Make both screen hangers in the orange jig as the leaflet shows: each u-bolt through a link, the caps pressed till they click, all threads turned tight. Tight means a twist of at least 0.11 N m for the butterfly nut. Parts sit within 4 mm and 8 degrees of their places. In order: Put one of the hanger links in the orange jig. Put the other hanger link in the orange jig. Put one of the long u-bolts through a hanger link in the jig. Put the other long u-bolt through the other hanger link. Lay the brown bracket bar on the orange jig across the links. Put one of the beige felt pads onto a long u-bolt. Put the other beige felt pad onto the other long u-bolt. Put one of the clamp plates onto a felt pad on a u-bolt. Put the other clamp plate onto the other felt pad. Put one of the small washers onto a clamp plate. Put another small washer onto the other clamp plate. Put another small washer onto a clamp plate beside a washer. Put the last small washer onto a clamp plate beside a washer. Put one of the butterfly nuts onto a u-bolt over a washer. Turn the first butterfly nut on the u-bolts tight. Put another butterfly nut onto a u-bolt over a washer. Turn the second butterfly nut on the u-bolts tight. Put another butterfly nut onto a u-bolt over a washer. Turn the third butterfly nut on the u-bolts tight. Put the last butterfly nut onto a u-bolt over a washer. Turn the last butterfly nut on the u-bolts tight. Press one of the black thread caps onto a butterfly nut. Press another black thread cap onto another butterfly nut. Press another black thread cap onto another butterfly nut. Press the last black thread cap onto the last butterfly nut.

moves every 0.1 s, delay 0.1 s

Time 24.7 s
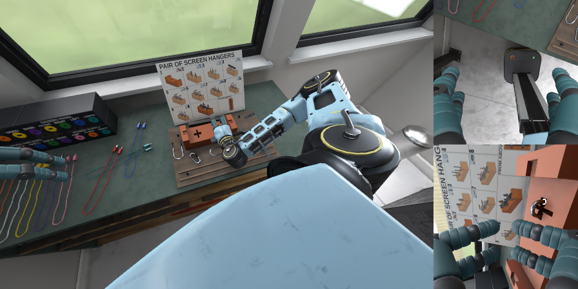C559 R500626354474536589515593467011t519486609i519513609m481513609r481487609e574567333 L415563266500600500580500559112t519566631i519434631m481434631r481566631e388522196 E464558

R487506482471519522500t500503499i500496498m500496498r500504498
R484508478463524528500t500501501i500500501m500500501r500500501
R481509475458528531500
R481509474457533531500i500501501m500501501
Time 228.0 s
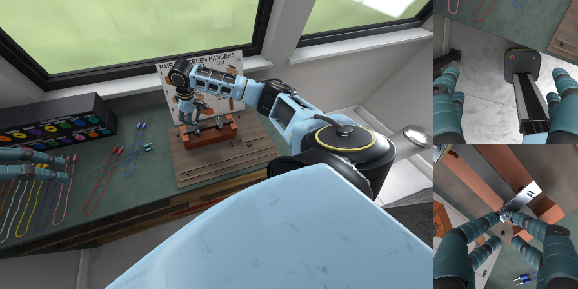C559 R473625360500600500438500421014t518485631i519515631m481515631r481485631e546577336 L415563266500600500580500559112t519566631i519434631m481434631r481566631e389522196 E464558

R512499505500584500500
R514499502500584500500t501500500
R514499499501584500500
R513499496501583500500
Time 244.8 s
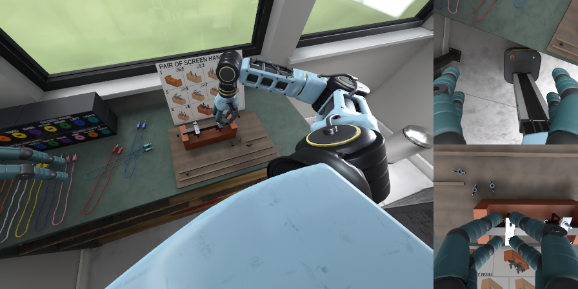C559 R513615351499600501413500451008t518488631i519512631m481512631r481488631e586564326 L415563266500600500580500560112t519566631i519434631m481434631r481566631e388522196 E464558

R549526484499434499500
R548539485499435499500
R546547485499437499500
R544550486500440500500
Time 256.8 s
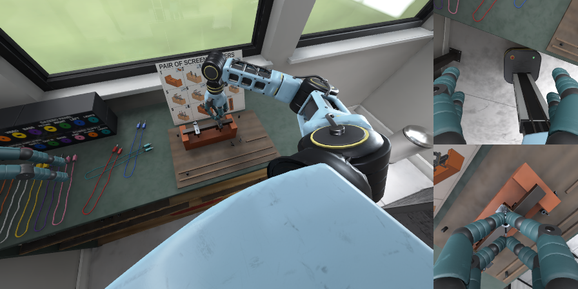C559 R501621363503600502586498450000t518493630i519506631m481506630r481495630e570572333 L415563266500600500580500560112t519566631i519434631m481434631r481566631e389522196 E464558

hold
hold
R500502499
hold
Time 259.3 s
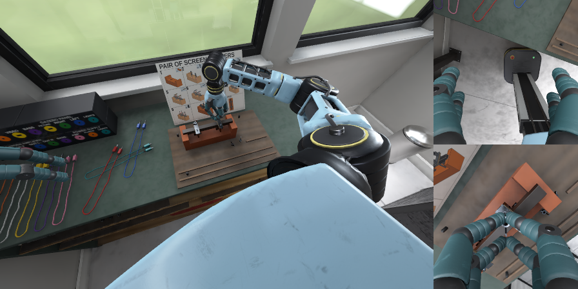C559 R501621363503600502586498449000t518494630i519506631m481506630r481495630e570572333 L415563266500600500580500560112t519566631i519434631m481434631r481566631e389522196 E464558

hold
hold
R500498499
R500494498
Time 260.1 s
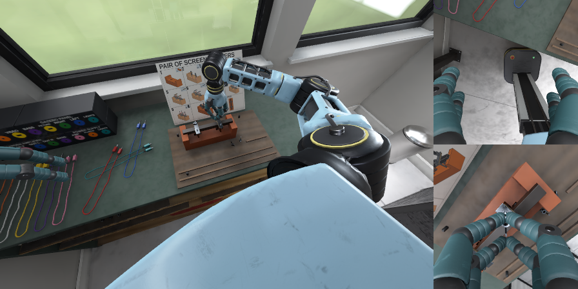C559 R500619363503600502586499449000t518494630i519506631m481506630r481495630e569571333 L415563266500600500580500559112t519566631i519434631m481434631r481566631e389521196 E464558

R495486490
hold
R499496497
hold
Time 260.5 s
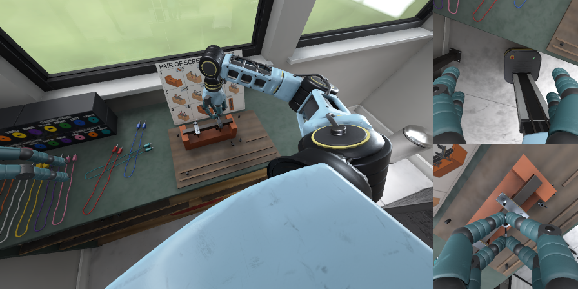C559 R499615360503600502586499449000t518494630i519506631m481506630r481495630e569571334 L415563266500600500580500560112t519566631i519434631m481434631r481566631e389522196 E464558

hold
hold
R503506504
R506512509
R507517511
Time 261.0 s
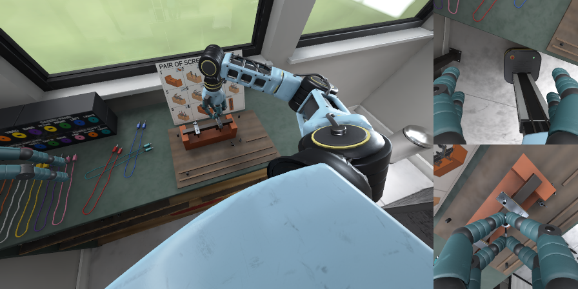C559 R499615361503600502586498450000t518494630i519506631m481506630r481495630e569571334 L415563266500600500580500559112t519566631i519434631m481434631r481566631e389522196 E464558

R506517510
R505515506
R503511502
hold
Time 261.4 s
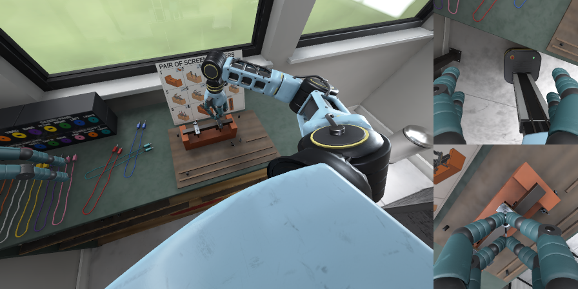C559 R501620364503600502586498449000t518494630i519506631m481506630r481495630e569572333 L415563266500600500580500560112t519566631i519434631m481434631r481566631e389522196 E464558

hold
Rt500510495i500480489
R500500499
hold
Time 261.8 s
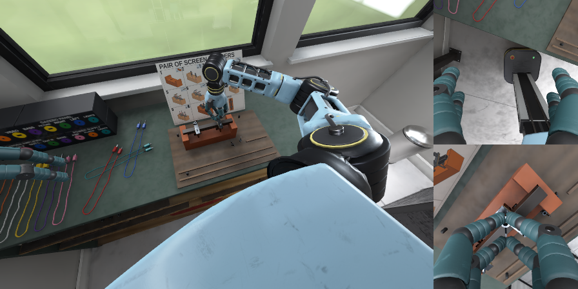C559 R501622364503600502586498449000t518493630i519506631m481506630r481495630e570572333 L415563266500600500580500560112t519566631i519434631m481434631r481566631e389522196 E464558

hold
R500499500500500499500
R500498501
R500500501
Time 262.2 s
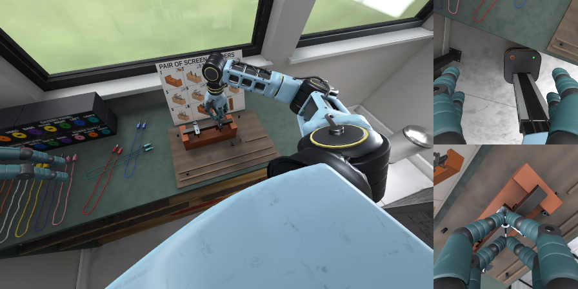C559 R501621364503600502586498449000t518493630i519506630m481506630r481495630e569572333 L415563266500600500580500560112t519566631i519434631m481434631r481566631e389522196 E464558

R500502500
R500503499
hold
hold
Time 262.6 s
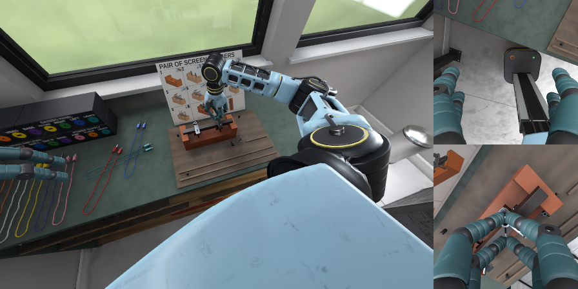C559 R501622364504600502586498450000t518493630i519506630m481506630r481495630e569572333 L415563266500600500580500559112t519566631i519434631m481434631r481566631e389522196 E464558

hold
hold
R501501499
R501502499501500500500t500508496i500485492m500487493r500514493
Rt500503499i500495498m500495498r500505498
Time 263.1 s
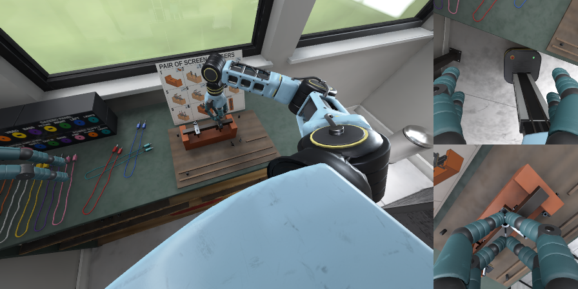C559 R501623364504600502586498449000t518493630i519506630m481506630r481495630e569572333 L415563266500600500580500560112t519566631i519434631m481434631r481566631e389522196 E464558

R501502499t500499500i500501500m500501500r500499500
Rt500497500i500503500m500503500r500497500
R501501499t500495500i500505500m500505500r500495500
Rt500493500i500508500m500506500r500492500
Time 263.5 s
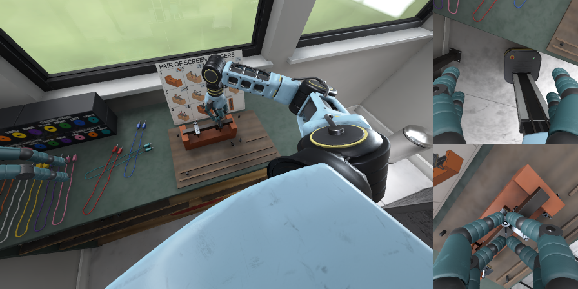C559 R501623364504600503586498449003t518490630i519509631m481509630r481492631e569573333 L415563266500600500580500560112t519566631i519434631m481434631r481566631e389522196 E464558

Rt500495500
Ri500504500m500504500
Rr500497500
hold
R500500499
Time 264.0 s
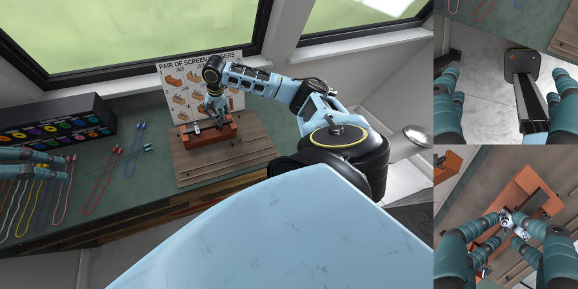C559 R501624364504600503586498449014t518485630i519515631m481515631r481485631e569573333 L415563266500600500580500560112t519566631i519434631m481434631r481566631e389522196 E464558

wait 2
R498500498499509502500
R495501497498520504500
R493502498498537504500
R492502500499551503500
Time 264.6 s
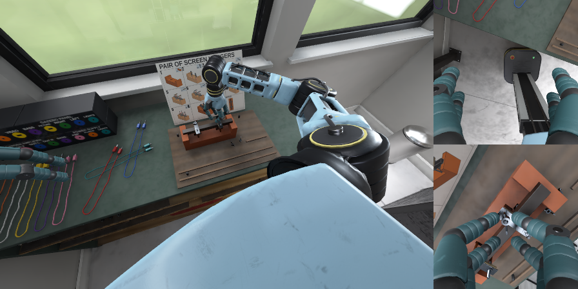C559 R500624364502600501580499440014t518485630i519515631m481515631r481485631e569573333 L415563266500600500580500560112t519566631i519434631m481434631r481566631e389522196 E464558

R493501504500563502500
R495500507500571501500
R497500509500576500500
R500499511500578500500
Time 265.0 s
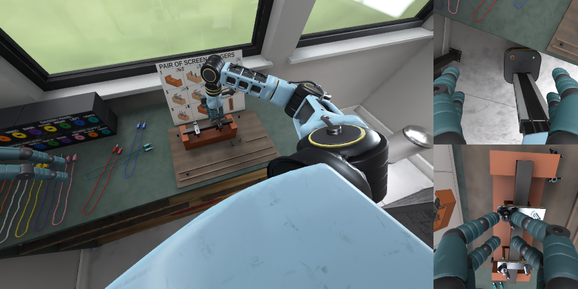C559 R498624366500600500516500401014t518485630i519515631m481515631r481485631e566576332 L415563266500600500580500560112t519566631i519434631m481434631r481566631e389522196 E464558

R502499511501579500500
R505499510501579500500t500501500i500496499m500497499r500504499
R507499509501579500500t500505499i500491497m500492498r500509497
R509499508500579500500t500507497i500487495m500488495r500513495
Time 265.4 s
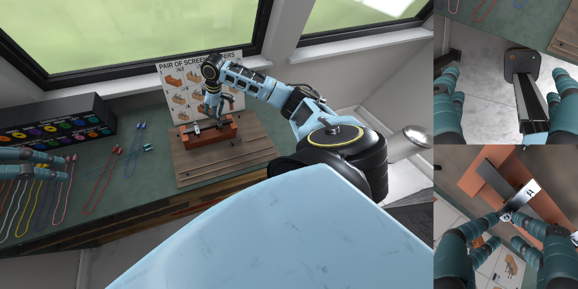C559 R499624369500600500437500422012t518485631i519514631m481513630r481488630e565578332 L415563266500600500580500559112t519566631i519434631m481434631r481566631e389522196 E464558

R511499506500579500500i500490496m500491497r500509497
R512499503500579500500t500504499i500494498m500496499r500503499e505505496
R513499500501579500500t500501500i500499500m500501501r500499501
R513500498501579500500t500499501m500502501r500498501
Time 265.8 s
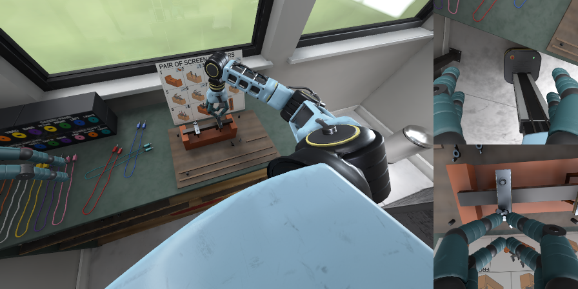C559 R502624371500600500400500495003t518489629i519508629m481507629r481493628e566580331 L415563266500600500580500560112t519566631i519434631m481434631r481566631e389522196 E464558

R512500495500579500500i500501501m500503501r500497501
R511500493500579500500i500501501m500503501r500497501
R510500491500579500500t501499501i500501501r500497501
R508500490500575500500i500501501m500502501
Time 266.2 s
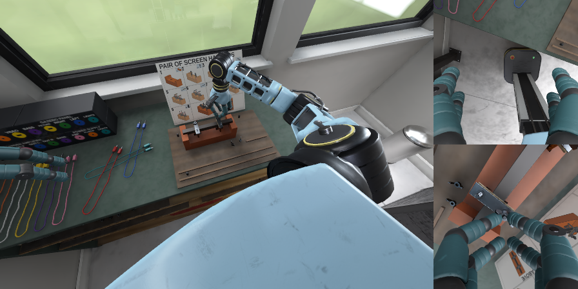C559 R505624370500600500430500571006t518488630i519510630m481510630r481490630e568583328 L415563266500600500580500560112t519566631i519434631m481434631r481566631e389521196 E464558

R506499492500556500500m500502501r500498501
R503497495500529500500i500501500e503497500
R499495500500491500500i500501500e502488506
R497493505500459500500
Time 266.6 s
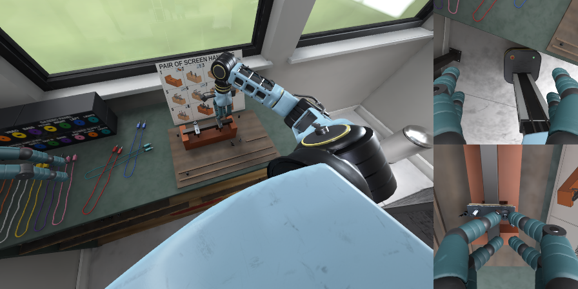C559 R507624368500600500468500595008t519486631i519511631m481511630r481489630e569585327 L415563266500600500580500559112t519566631i519434631m481434631r481566631e389522196 E464558

R494491508500437500500m500501500
R492491508500427500500t500499500i500502500m500502500r500497500
R490492506500423500500i500504501m500503501r500496501
R489493504500422500500
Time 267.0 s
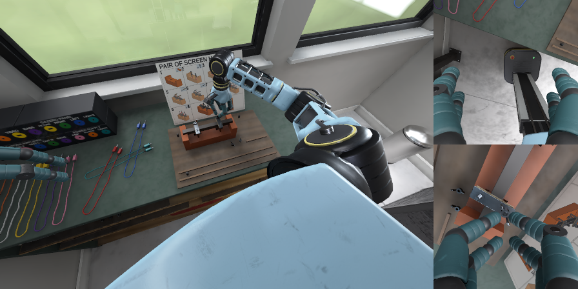C559 R505622370500600500419500558010t519486631i519512631m481513630r481488630e569580330 L415563266500600500580500560112t519566631i519434631m481434631r481566631e389522196 E464558

R489495501500422500500t500499500
R488497499500422500500i500501500r500499500
R489499496500421500500m500501500
R489499494500421500500
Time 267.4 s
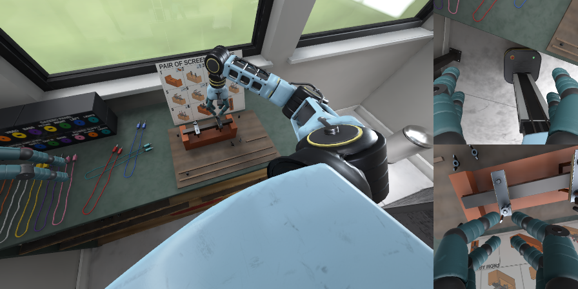C559 R501620371500600500405500469014t519485631i519515631m481514631r481485631e566577332 L415563266500600500580500559112t519566631i519434631m481434631r481566631e389522196 E464558

R491499491500421500500
R492499489500421500500
R495499488500422500500
R497500487500422500500
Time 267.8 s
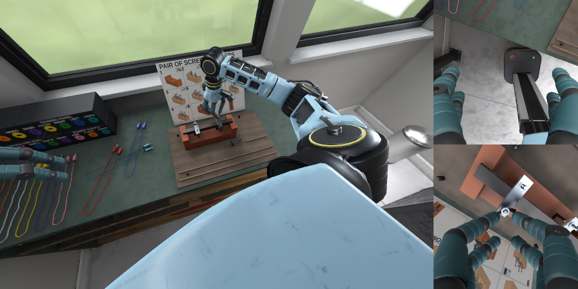C559 R498620368500600500460500408014t519485631i519515631m481515631r481485631e565575333 L415563266500600500580500560112t519566631i519434631m481434631r481566631e389522196 E464558

R500500487500422500500
R502502487499421500500
R504508487499421500500
R507513489499425500500
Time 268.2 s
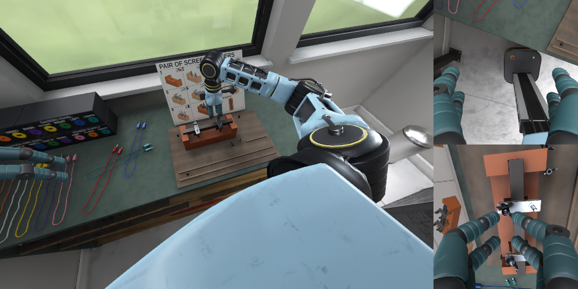C559 R498621364500600500542500409014t519485631i519515631m481515631r481485631e567574333 L415563266500600500580500560112t519566631i519434631m481434631r481566631e389522196 E464558

R506512492500445500500
R504507495500468500500
R502503497500486500500
hold
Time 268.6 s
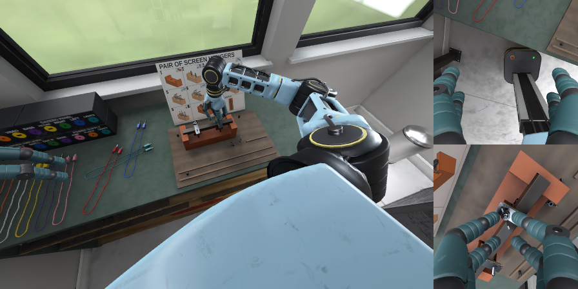C559 R499624363501600500579500439014t519485631i519515631m481515631r481485631e569573333 L415563266500600500580500560112t519566631i519434631m481434631r481566631e389522196 E464558

hold
hold
R498499502500523500500
R495499505500547500500
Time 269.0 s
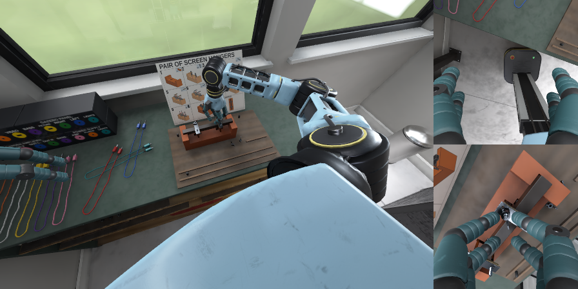C559 R499624363501600500577499437014t519485631i519515631m481515631r481485631e569573333 L415563266500600500580500560112t519566631i519434631m481434631r481566631e389522196 E464558

R494499508501567500500
R495500510501575500500
R498499511501577500500e491505501
R501500511500578500500e493504501
